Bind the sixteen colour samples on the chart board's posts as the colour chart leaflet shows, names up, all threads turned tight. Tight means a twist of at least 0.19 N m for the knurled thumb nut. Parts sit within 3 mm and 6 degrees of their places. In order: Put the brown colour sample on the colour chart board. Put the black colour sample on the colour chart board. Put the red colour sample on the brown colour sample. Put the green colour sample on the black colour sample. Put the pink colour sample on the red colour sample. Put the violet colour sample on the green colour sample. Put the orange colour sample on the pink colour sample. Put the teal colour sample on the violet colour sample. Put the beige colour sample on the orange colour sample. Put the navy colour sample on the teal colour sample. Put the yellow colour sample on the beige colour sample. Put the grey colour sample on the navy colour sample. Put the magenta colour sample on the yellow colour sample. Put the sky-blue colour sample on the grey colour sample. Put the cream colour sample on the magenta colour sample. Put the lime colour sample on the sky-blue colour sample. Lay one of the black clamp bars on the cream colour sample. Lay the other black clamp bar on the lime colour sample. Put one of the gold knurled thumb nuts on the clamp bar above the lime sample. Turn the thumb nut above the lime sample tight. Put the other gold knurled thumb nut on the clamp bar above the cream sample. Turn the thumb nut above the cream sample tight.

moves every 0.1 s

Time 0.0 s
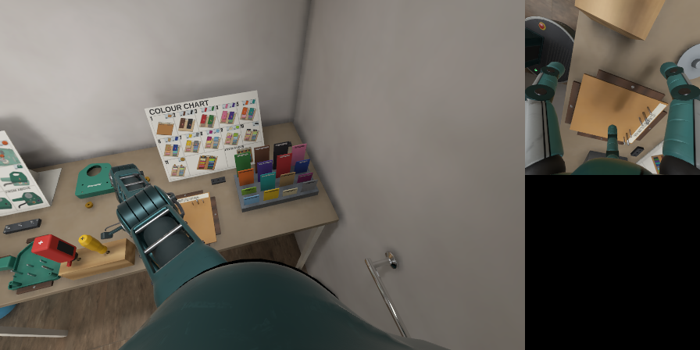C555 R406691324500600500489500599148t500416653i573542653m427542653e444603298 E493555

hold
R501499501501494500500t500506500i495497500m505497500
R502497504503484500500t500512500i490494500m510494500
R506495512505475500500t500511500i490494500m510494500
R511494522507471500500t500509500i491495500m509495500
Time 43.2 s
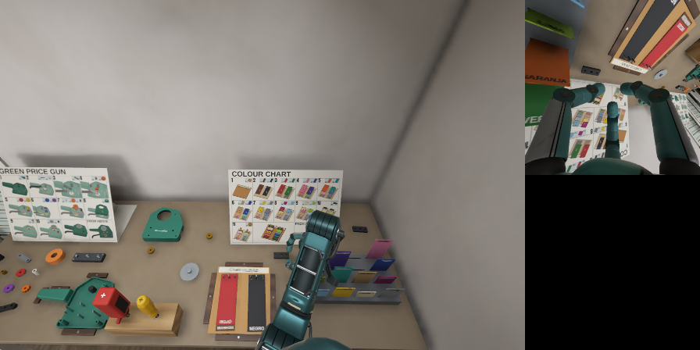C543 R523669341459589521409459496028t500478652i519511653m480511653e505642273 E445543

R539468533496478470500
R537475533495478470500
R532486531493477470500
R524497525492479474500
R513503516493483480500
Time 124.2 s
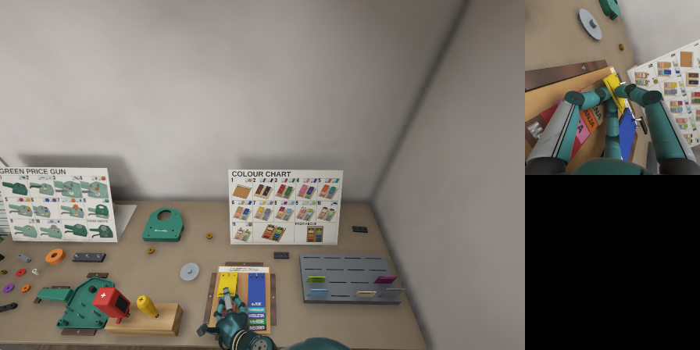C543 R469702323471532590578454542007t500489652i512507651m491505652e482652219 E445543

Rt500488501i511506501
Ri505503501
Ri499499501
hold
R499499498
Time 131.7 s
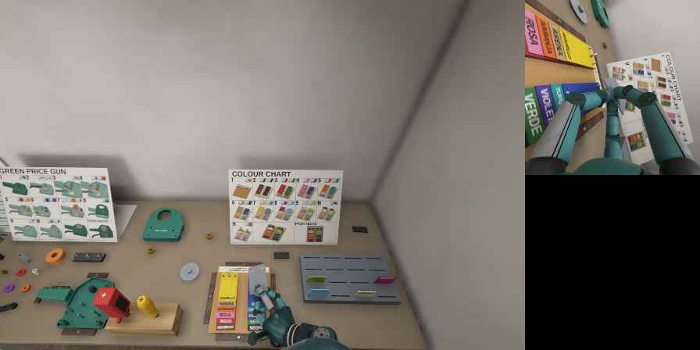C543 R494693322452518586567445549000t500494650i508505652m495503651e489653238 E445543

R491511497490513519500
R497507499494507511500
R500504500497503505500
hold
R500500500
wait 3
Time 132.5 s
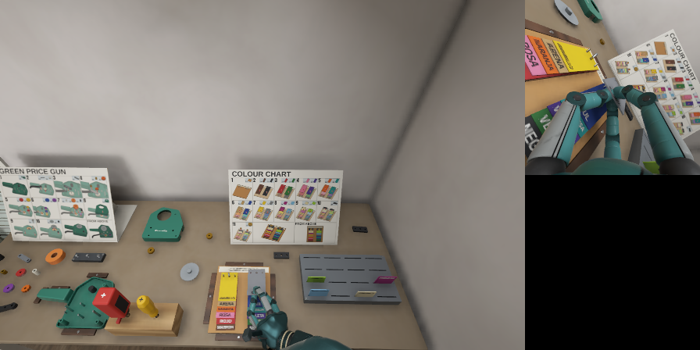C543 R493695322458519589579459546000t500494650i508505652m495503651e487653236 E445543

R499502500501501501500
R499504499502502502500
R498506499502503502500
R498506500502503502500
R499505500501501501500
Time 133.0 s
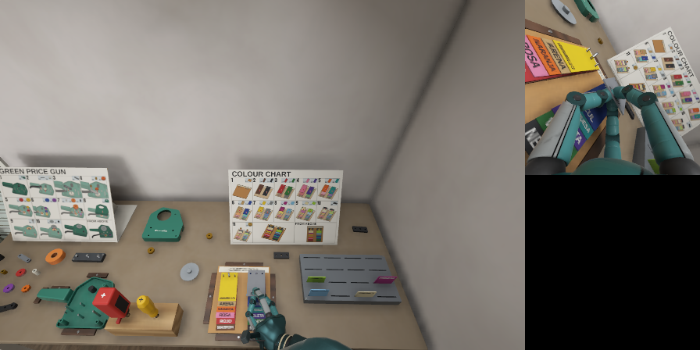C543 R492698322461515591582460542000t500494650i508505652m495503651e486653235 E445543

R500505501
R501504502499500499500
R500504502498500498500
R500502501496499497500
R500502500495499496500
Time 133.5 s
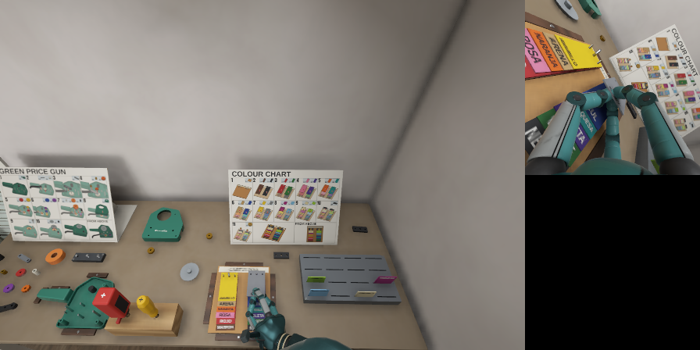C543 R492700322461518590580459543000t500494650i508505652m495503651e487653236 E445543

R500502501495499496500
R500502501496499496500
R500501500498499497500
R500501500
hold
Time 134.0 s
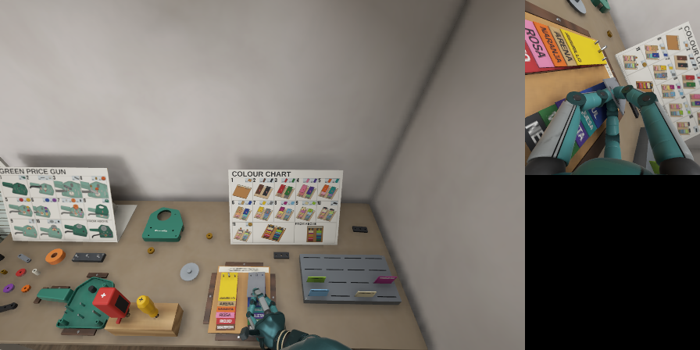C543 R492701322461525588577457547000t500494650i508505652m495503651e487653235 E445543

hold
Ri461478462m534480465
Rt500518487i471483474m525485477
Rt500499497i492495492m504497494
Rt500486502i509505499m488507501
Rt500485503i512507500m486508502
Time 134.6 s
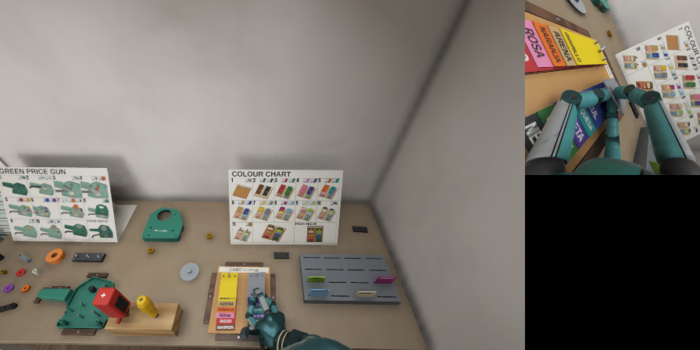C543 R492701322461525588577457547007t500487650i511506651m491505650e487653235 E445543

Rt500485504i513507502m485509504
Rt500493502i508504502m492505502
Rt500498500i502501501m497502501
R500500499m501500500
R499499495
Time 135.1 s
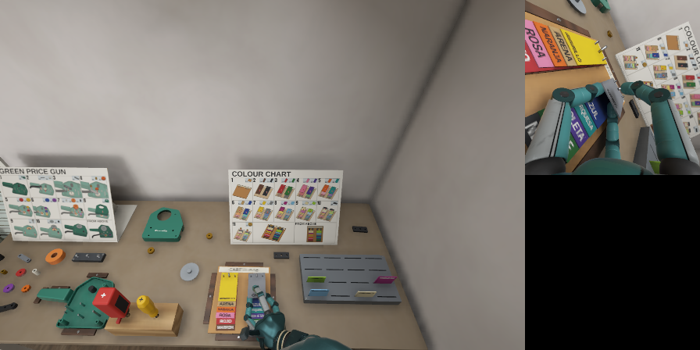C543 R492701322461525588577457547029t500477652i520512653m480511653e487653235 E445543

R497499490
R497498483
R498495478
R499490481501498498500
R501488488503495494500
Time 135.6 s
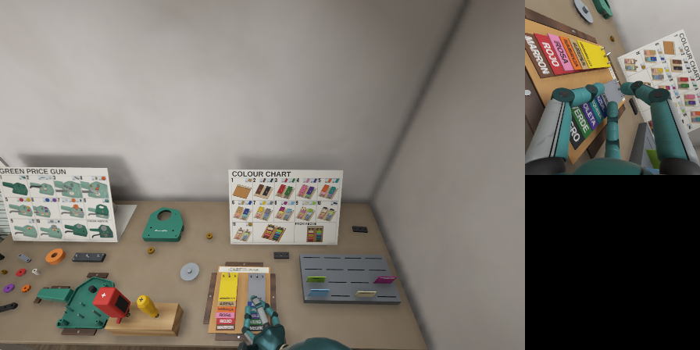C543 R491698313459525588575455548028t500477652i520511653m481511653e481653231 E445543

R509489496508488484500
R519491501513481474500
R534490505515476467500
R546487506516475464500
R556483506515474462500
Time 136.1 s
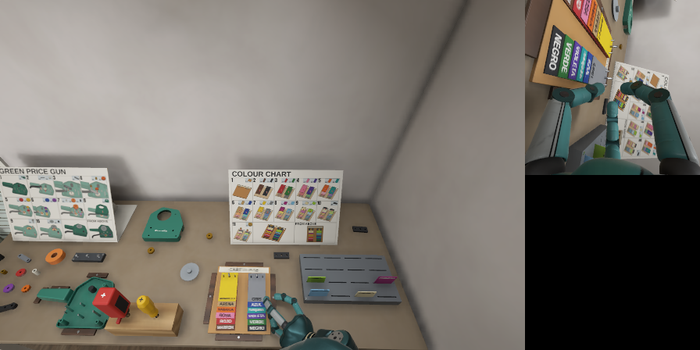C543 R507692314443531576519415550028t500477652i520511653m481511653e490653237 E445543

R559481505512474463500
R562480505509474464500
R562481505506475465500
R563482506502476466500
R562484508499476467500
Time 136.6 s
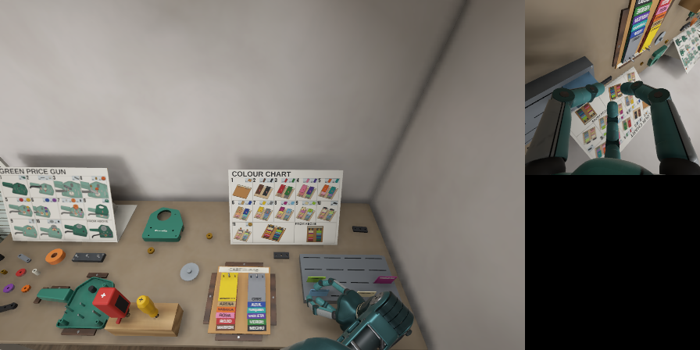C543 R540683315441563552444423530028t500477652i520511653m481511653e510649252 E445543

R562486511497476468500
R561489514495477468500
R561492518494478467500
R559496521494478467500
R558498524494476466500
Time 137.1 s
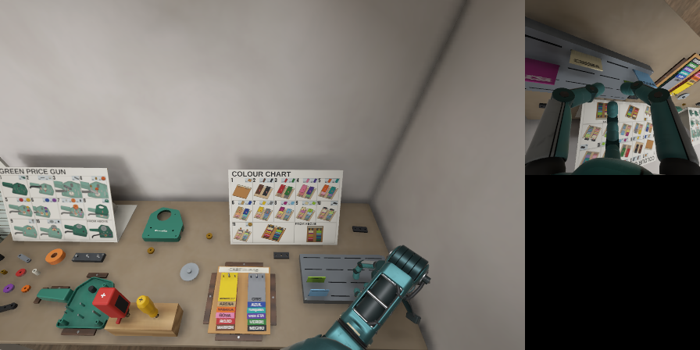C543 R573679323471593524405470501028t500477652i520511653m481511653e524638267 E445543

R556500525493475465500
R551503524491475465500
R543505521490475466500
R528506515491479472500
R513508509493484480500
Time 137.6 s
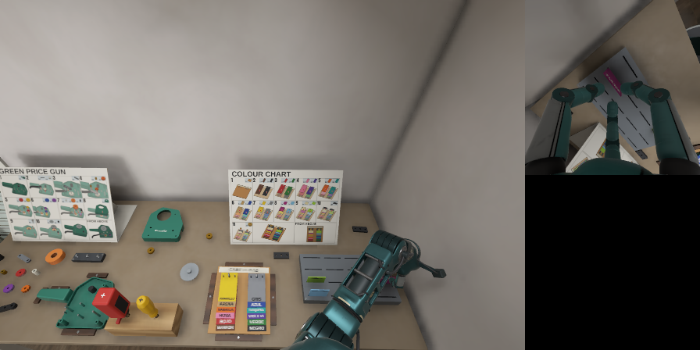C543 R597681332520598504411520460028t500477652i520511653m481511653e525634275 E445543

R503508504495490487500
R500505502497494492500
hold
R500501500500499499500
hold
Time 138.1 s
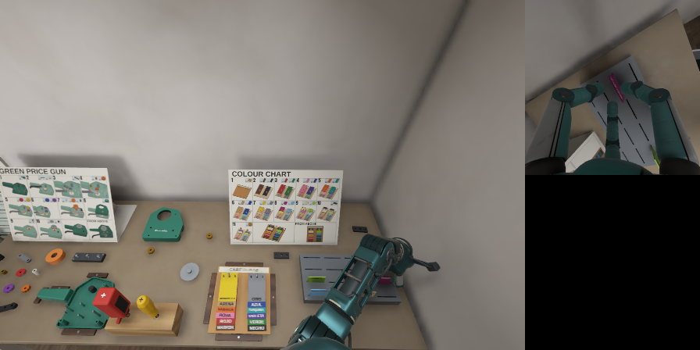C543 R598683333529596502417527452028t500477652i520511653m481511653e522636274 E445543

hold
hold
R499507500t500502500i497498500m503498500
R499514501t500505500i495497500m505497500
R499518501
R500518501t500505500i495497500m505497500
